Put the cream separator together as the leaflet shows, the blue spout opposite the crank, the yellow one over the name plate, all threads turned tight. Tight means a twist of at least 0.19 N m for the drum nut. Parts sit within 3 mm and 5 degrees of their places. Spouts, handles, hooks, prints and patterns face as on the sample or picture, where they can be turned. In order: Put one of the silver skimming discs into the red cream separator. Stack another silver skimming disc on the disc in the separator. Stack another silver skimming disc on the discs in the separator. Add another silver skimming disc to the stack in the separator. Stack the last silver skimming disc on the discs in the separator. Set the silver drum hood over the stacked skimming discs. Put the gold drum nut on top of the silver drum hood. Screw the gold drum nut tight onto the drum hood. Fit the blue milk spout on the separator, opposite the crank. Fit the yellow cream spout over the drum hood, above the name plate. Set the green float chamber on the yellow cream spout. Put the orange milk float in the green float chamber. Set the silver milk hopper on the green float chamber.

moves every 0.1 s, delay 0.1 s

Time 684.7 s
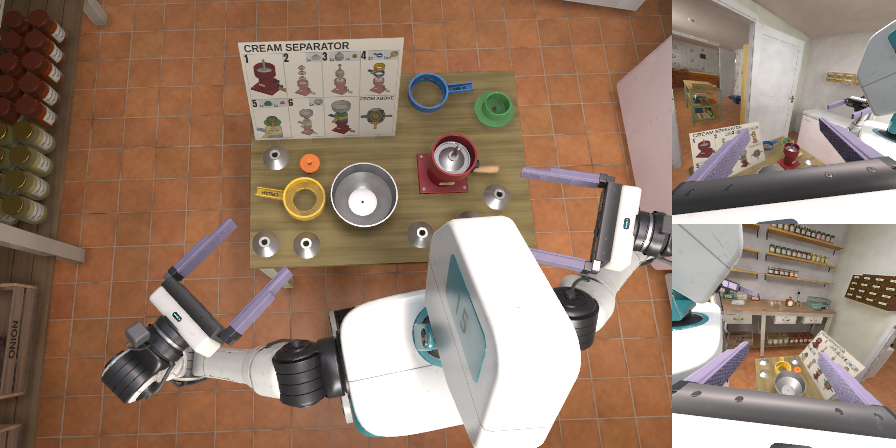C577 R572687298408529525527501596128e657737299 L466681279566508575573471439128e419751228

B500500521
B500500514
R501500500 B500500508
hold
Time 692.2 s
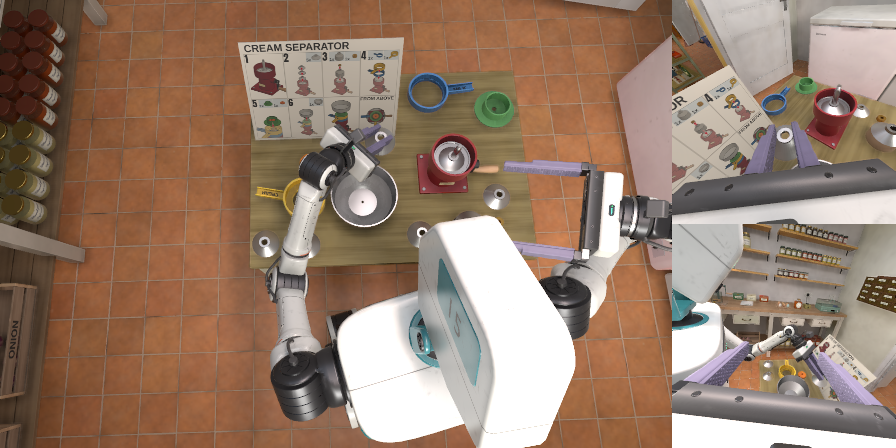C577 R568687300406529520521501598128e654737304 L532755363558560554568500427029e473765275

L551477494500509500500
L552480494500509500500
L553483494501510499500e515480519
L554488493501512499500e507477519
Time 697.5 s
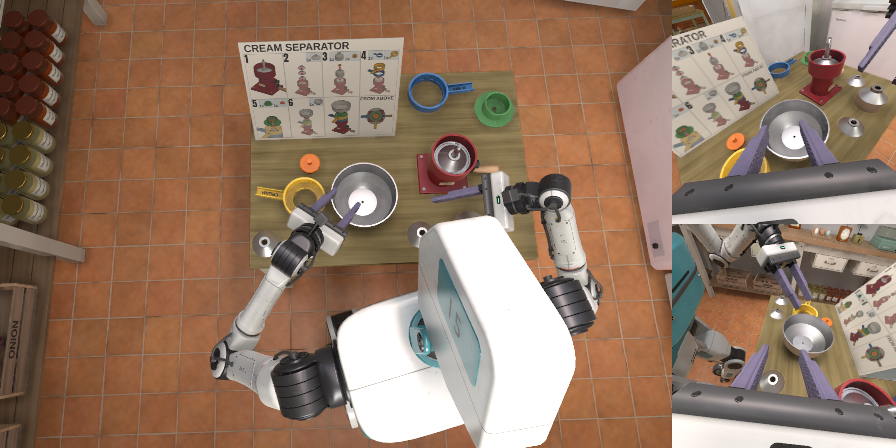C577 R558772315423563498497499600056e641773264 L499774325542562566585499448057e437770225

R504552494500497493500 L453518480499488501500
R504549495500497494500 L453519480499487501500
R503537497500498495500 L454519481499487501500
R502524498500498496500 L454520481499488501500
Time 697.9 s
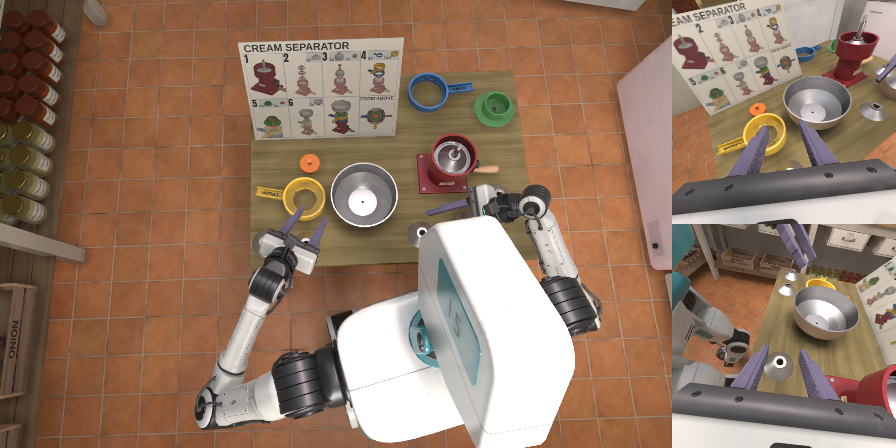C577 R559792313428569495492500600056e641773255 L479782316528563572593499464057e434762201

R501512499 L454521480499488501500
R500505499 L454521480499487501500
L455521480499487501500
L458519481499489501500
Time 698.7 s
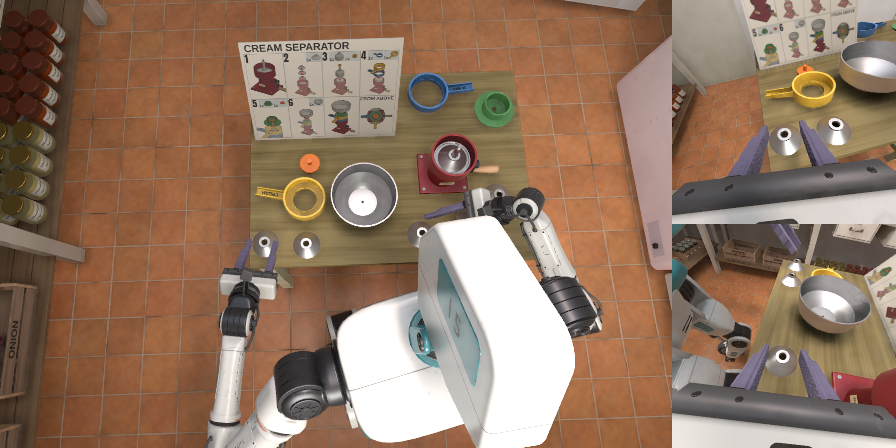C577 R560795312430571494491500600056e641773254 L449795303507564576600500490057e441752177

hold
L500500500
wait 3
R498505500
R495510499
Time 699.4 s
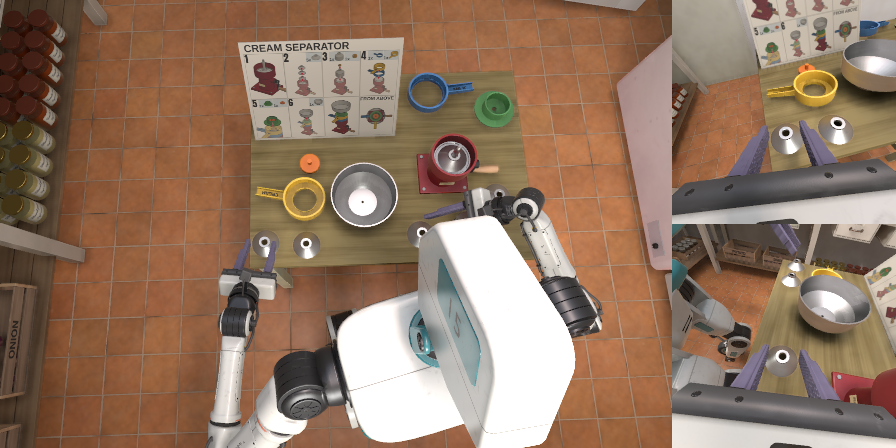C577 R559796312430571494491500600056e641773254 L449795303507564576600500491057e441752177

R493513499e492504495
R492514499
R493512500
R495509500499500500460
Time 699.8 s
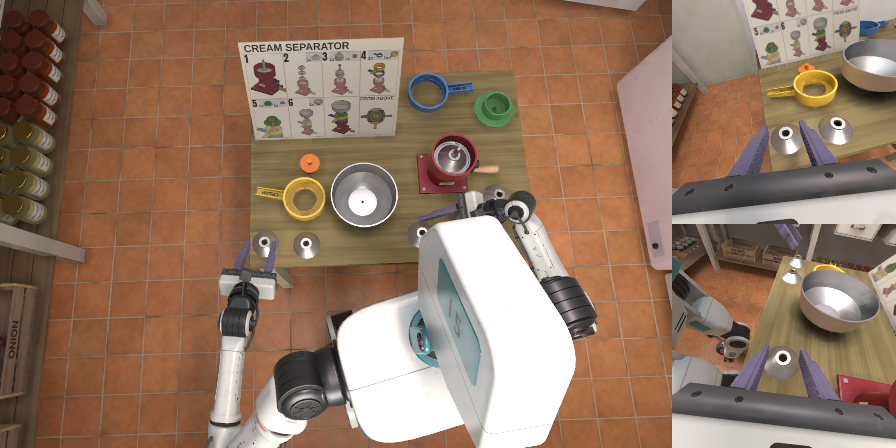C577 R556802312430571494491500600056e638775253 L449795303507564576600500491057e441752177

R497505500500500500460
R498502500500500500460
R499501499500500500460
R500500500500500500467
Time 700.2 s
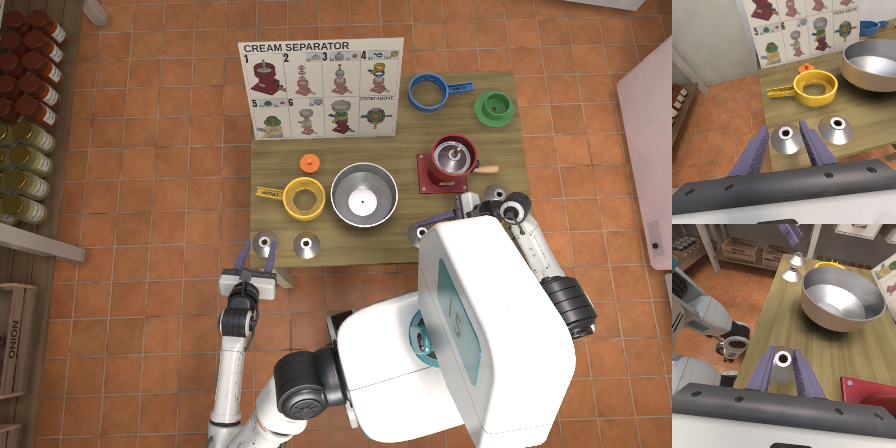C577 R555803312430571493491500600027e637775253 L449795303507564576600500491057e442752177

hold
hold
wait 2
R500491500
R500480501500501500500
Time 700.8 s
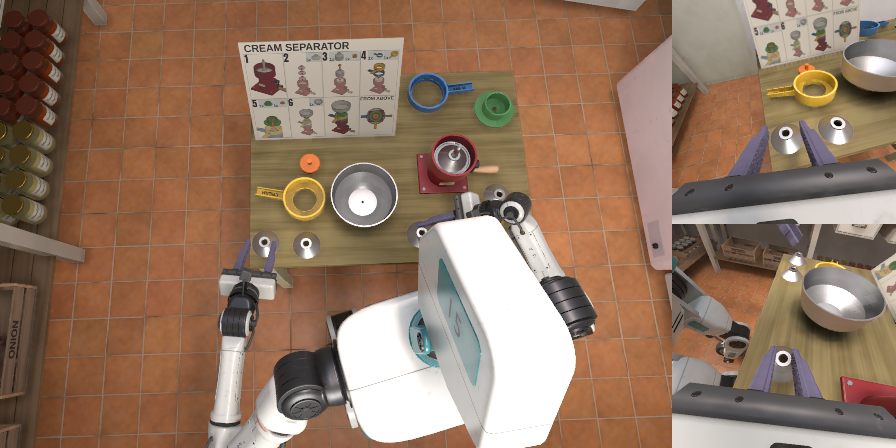C577 R555802312430571493491500600027e638775253 L449795303507564576600500491057e442752177

R502468505500503500500
R504460510500506500500e500500518
R505455517500509500500e498501522
R507453522500512501500e499499527
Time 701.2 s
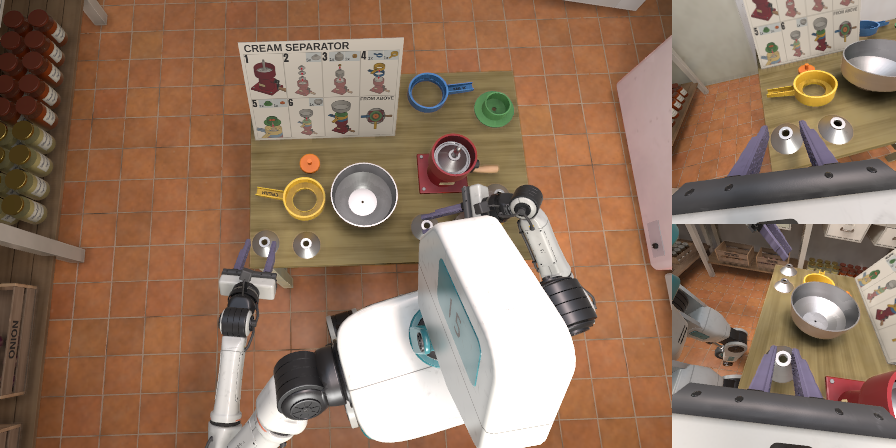C577 R557785316430571500500500600027e638775261 L449795303507564576600500491057e442752177

R508453524500513501500e503495533
R509455525500513500500e514485538
R510456527500512500500e516479540
R510456529500512501500e511479539
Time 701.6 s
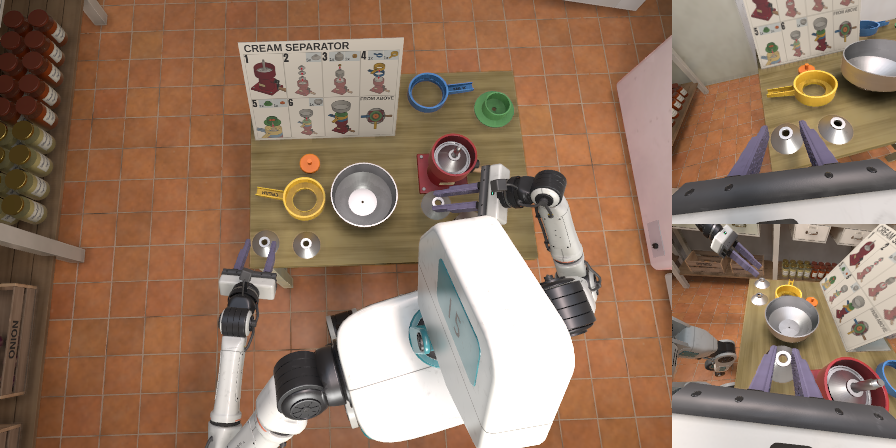C577 R561765327431571514519500598027e643769277 L449795303507564576600500491057e441752177

R511459532500514501500e516472536
R513462535500515500500e516470533
R515468539500516500500
R516476542500517501500
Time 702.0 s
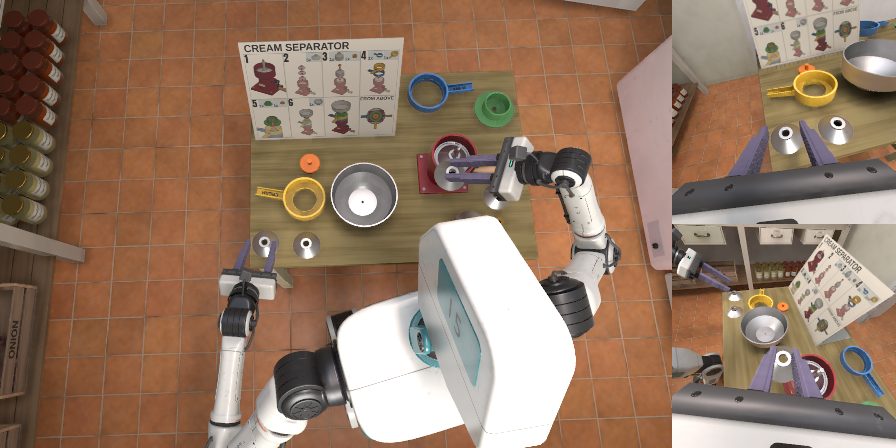C577 R567748343436571528541500591027e648757292 L449795303507564576600500491057e442752177

R516491542501516501500
R515505537501513500500
R510513523501508500500
R504516510
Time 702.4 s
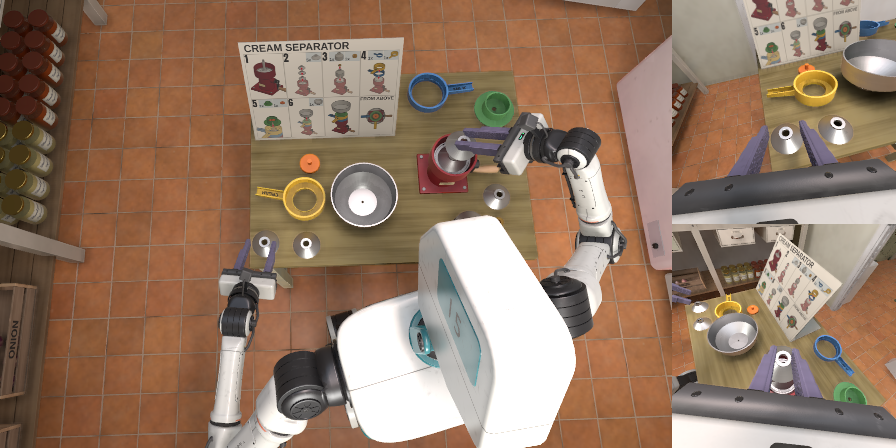C577 R573748358442571540557501582027e648755294 L449795303507564576600500491057e442752177

R501511502
R500505500
hold
hold
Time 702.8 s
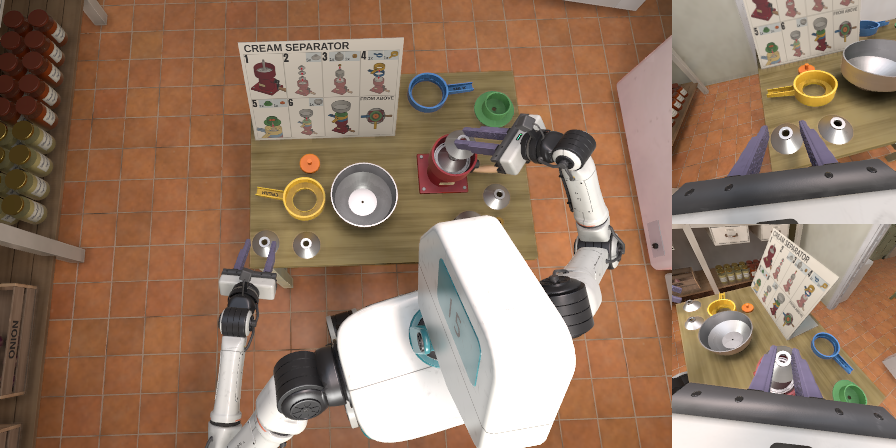C577 R573752358442570541557500582027e648757292 L449795303507564576600500491057e442752177

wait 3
R501508500
R501517500
R501521500
R500523500 L500501500
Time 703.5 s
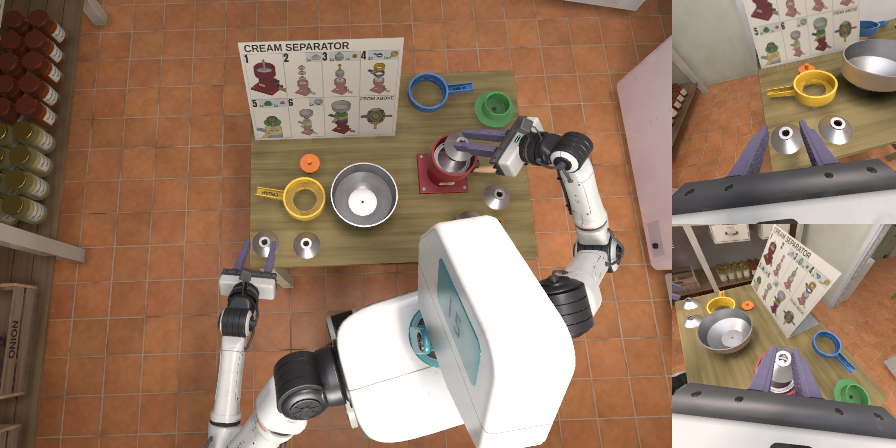C577 R573756358442570540557500582027e648760287 L449795303507564576600500491057e441752177

R500523499e496512485 L500505503
R500523500 L501510506500499500500
R500520500 L501512508
R500517500 L502513508
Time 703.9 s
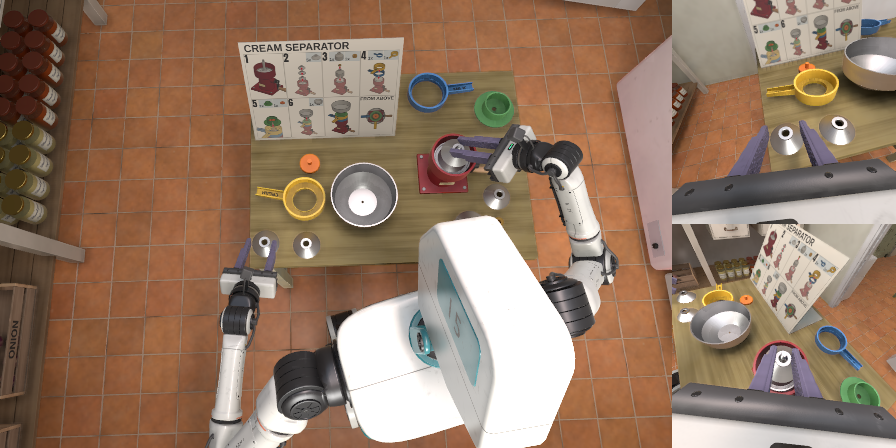C577 R573767358442570540557500582027e647764281 L449798305506564576600500491057e443756179

R500513500 L501512507e498505508
R500510500500500500520 L501509506500500500460e497503506
R500506500 L500505503500500500460e499502504
L500502501500500499460e500501501
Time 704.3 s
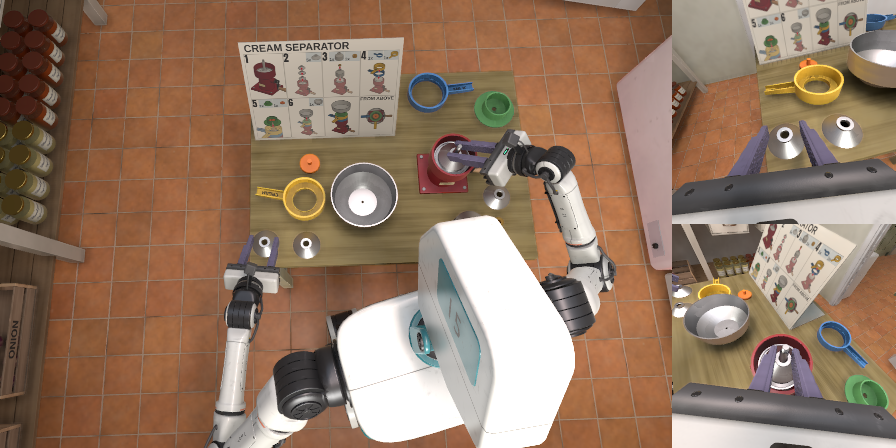C577 R573772358442570541557500582027e647766278 L449803308506564576600500491057e442758181

Le500500501
L500500500500500500460
L500500500500500500470
hold
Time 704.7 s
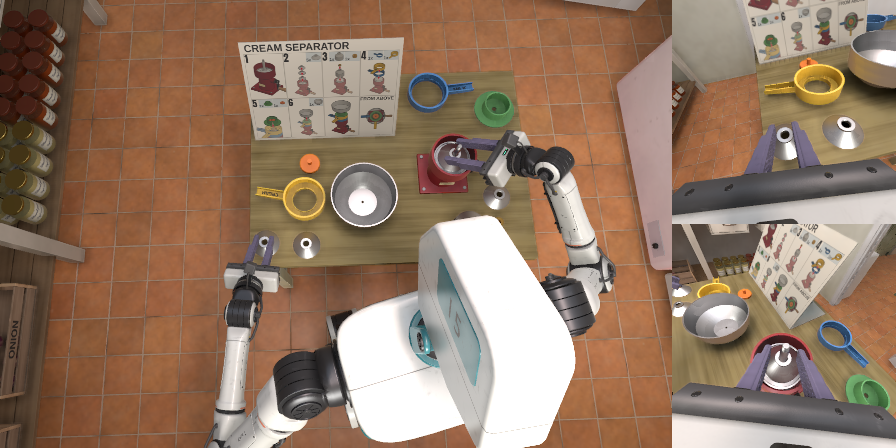C577 R573772358442570541557500582047e647766278 L449803308507564576600500491029e442758181

R500500500
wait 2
R506494495 L500490500
R513487491 L503479501500501500500
R521482486 L515470506500504500500
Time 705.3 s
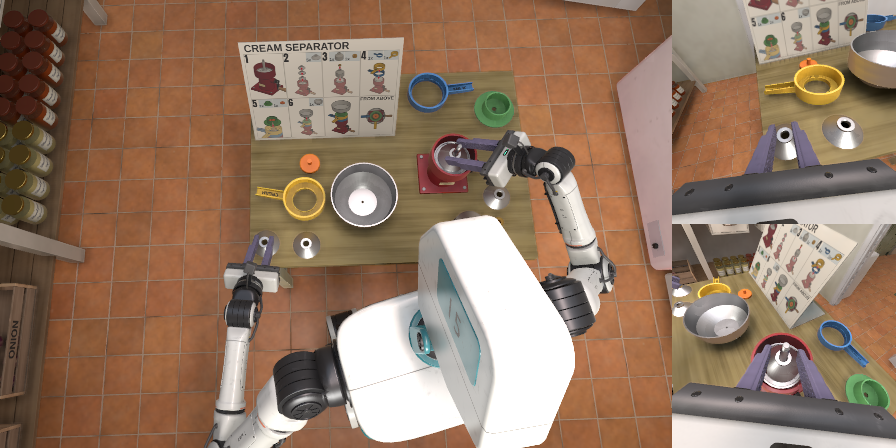C577 R575770357442570541557500582047e649764277 L449800308507564576600500491029e441757182

R527481483500501500509 L527466512500506500500
R533492481500505501500e504504469 L538469516500509500500
R538507481501510502500e493515451 L546474519500511500500
R539522482502512502500 L549477520500512500500
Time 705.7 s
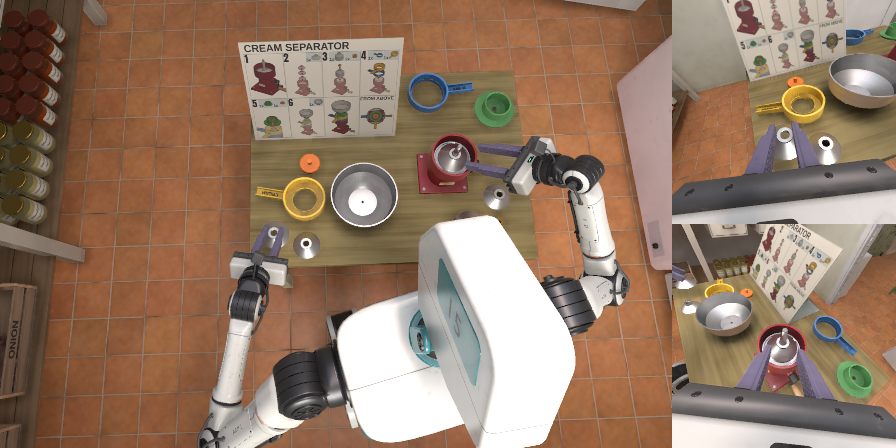C577 R588765349443569544562500579047e650766263 L462787314515565575598500481029e436761194

R538531484502512502500 L549477519501512500500
R535537485502512501500 L549476519500512499500
R532540486502511501500 L549476520500512499500
R529541488501509501500 L549476520500513499500
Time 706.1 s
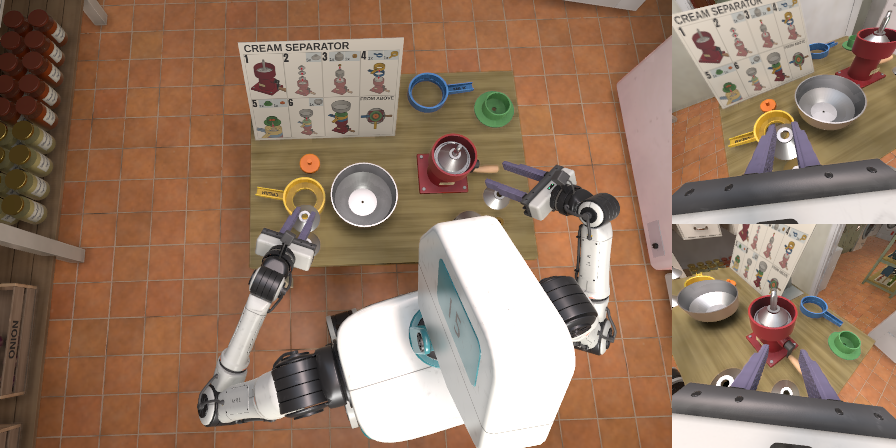C577 R604779342450566556575500567056e639771236 L484777322527565571593500464029e436768218

R526539489501508501500 L549476519501512500500
R519530492500506500500 L549476519501512500500
R511519495500504500500 L548476519500512499500
R505510498 L548476519500512499500
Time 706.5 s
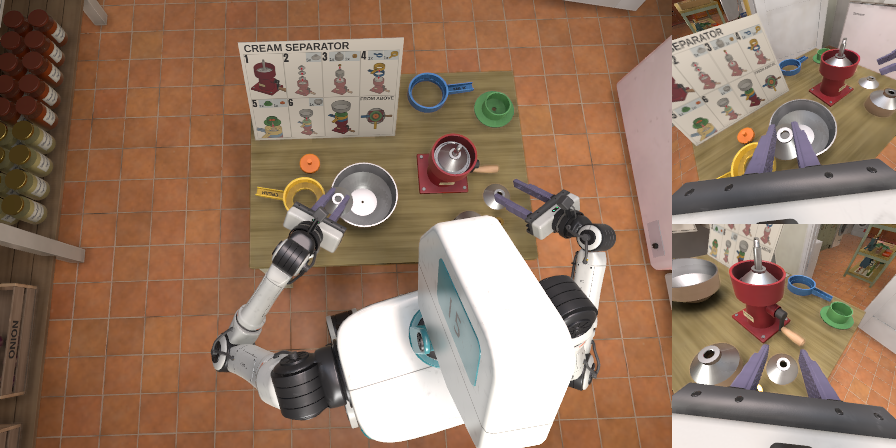C577 R614793338455565562581500558056e631771225 L505767331540564565585500448029e443770245

R502504499500501500500 L548477519500512500500
L548477518500512500500
L548477518501511500500e530487545
L548477518501510499500e532485541
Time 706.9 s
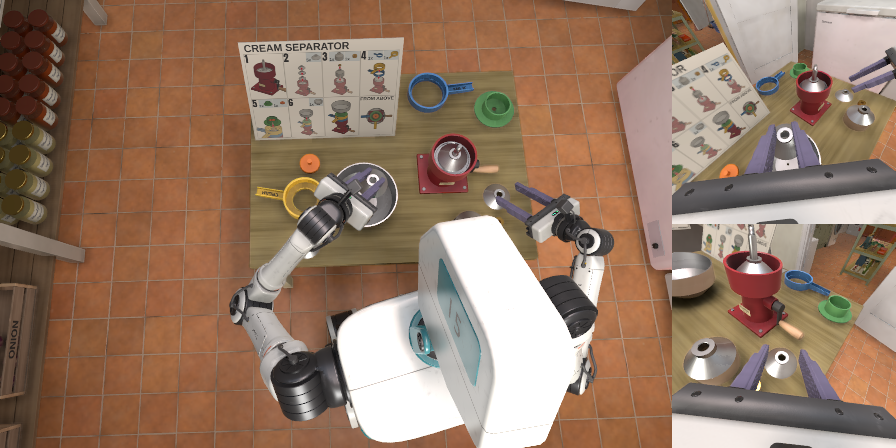C577 R614795338456564563582500557056e630771224 L527757339551565557575500433029e454765268

L548478519500510499500e532482537
L548480519500510499500e532479534
L549482519501510500500e532479529
L550487519501511500500
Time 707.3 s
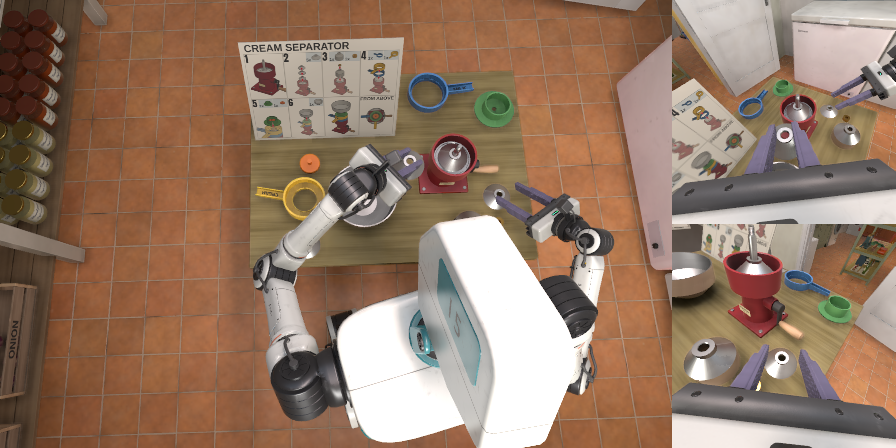C577 R614795338456565563582500557056e630771224 L548748347559565548563500423029e469756283

L550492520501513499500
L549501519501513499500
L544509517501512499500
L529515512501508499500
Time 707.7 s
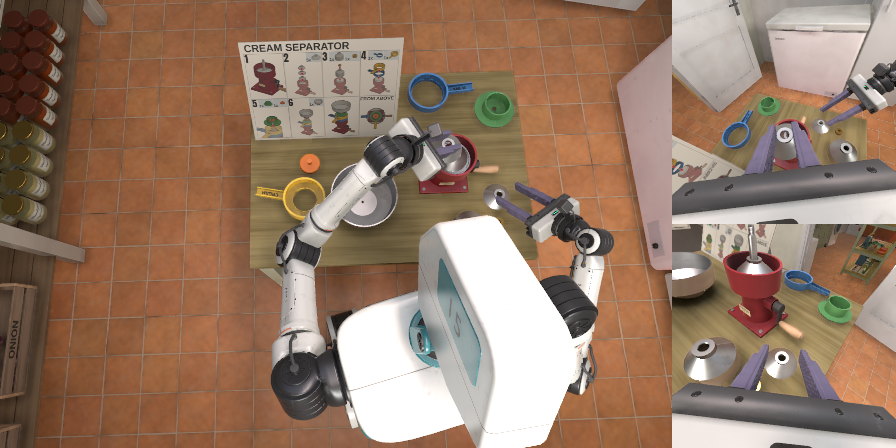C577 R614795338456565563582500557056e630771224 L570746355567565536547500412029e482746291

L513516507e510505497
L504512503500500499500e505508496
hold
L500501501500500500500
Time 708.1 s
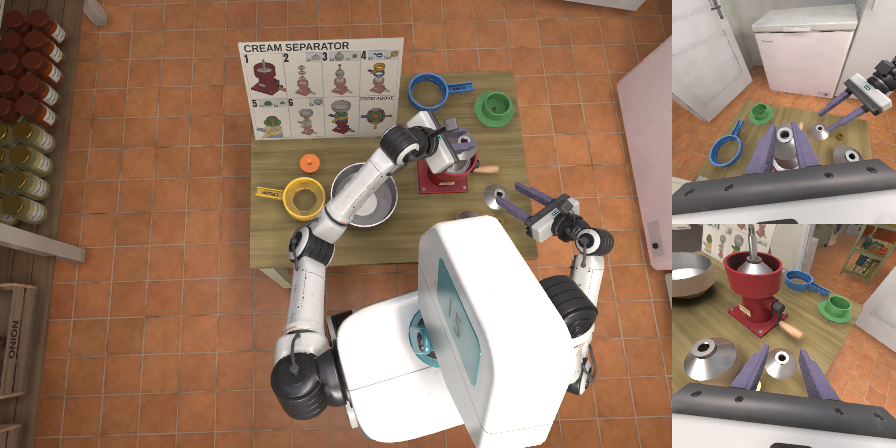C577 R614795338456564563582500557056e630771224 L576752358569564532542500409029e485748291

hold
hold
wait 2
L499508500
L499516500
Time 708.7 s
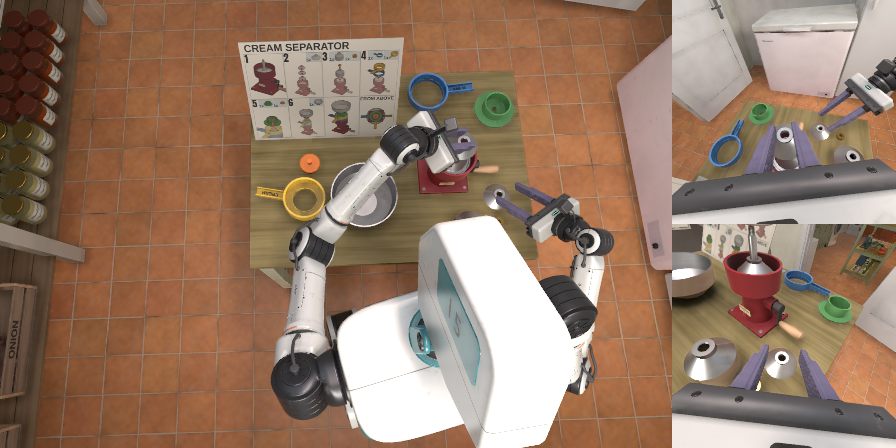C577 R614795338456564563582500557056e630771224 L576753358569564532542500409029e485749290

L499520500
R500501500 L499521500
R498505502 L500522500
R496510504 L500521500
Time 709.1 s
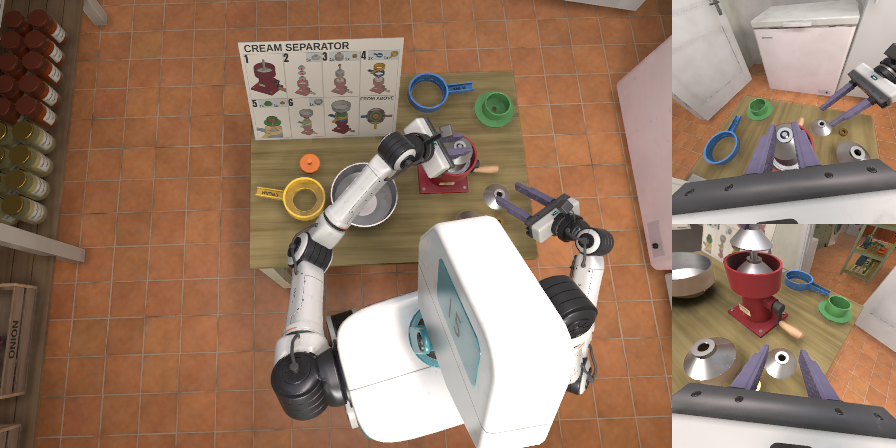C577 R614796338456565563582500557056e630771224 L576762358569564532542500409029e483753287

R496513506 L500519500
R496514506 L500515500
R496512505e492504504 L500511500
R497509504500500500460 L500508500500500500518
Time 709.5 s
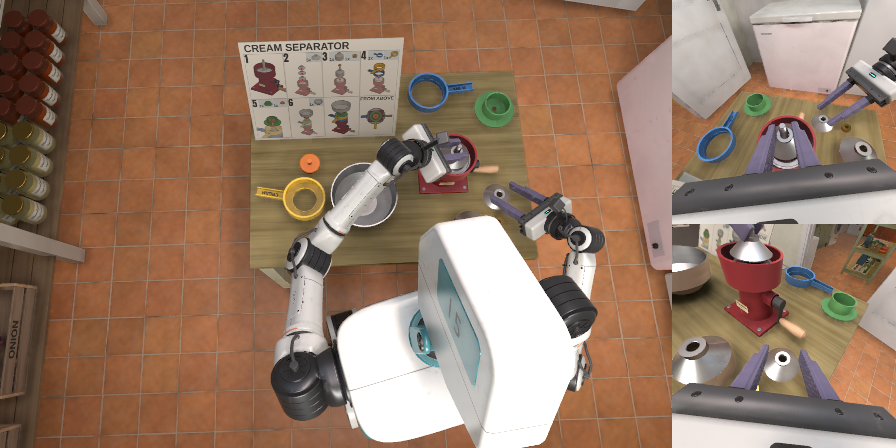C577 R612802340456564563582500557056e627773226 L576769358569564532542500409029e483756285

R498505503500500500460 L500505500
R499503501500500500460 L500503500
hold
R500500500500500500460
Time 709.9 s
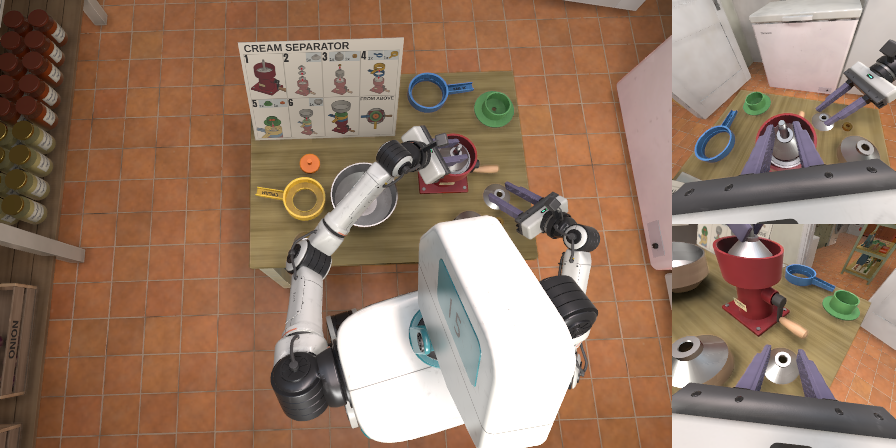C577 R612803341456564563582500557029e626774227 L576771358569564532542500409047e483756285

R500500500500500500471
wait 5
R500491500 L493493497e497503498
R500481500 L485486493500500500509
R499469500500499500500 L476482488
